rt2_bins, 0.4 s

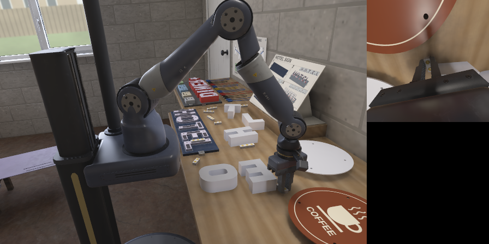R 492 -167 17, 0 1 -100, -98 -21 0, 16. Base. Camera 114 -775 540, 10 92 -38, 99 -14 -7

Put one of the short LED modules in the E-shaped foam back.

0 129 128 130 128 128 128 237 128 128 128
